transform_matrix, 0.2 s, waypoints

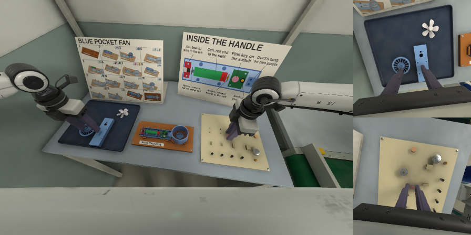R 381 -237 17, 0 0 -100, -99 14 0, 22. L 400 383 45, 0 0 -100, -15 -99 0, 62. Base. Head 0 55. Camera 142 0 494, 57 0 -82, 0 -100 0
right matrix: -0.135 -0.991 -0.001 0.381 -0.991 0.135 -0.001 -0.237 0.001 0.001 -1.000 0.017; gripper: 0.022
left matrix: 0.989 -0.150 -0.002 0.400 -0.150 -0.989 -0.002 0.383 -0.002 0.003 -1.000 0.045; gripper: 0.062
base: 0.000 0.000 0.000
head: 0.000 0.960

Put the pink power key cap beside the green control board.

right matrix: -0.134 -0.991 0.000 0.381 -0.991 0.134 -0.001 -0.237 0.001 0.000 -1.000 0.017; gripper: 0.008
left matrix: 0.989 -0.150 -0.002 0.400 -0.150 -0.989 -0.002 0.383 -0.002 0.003 -1.000 0.046
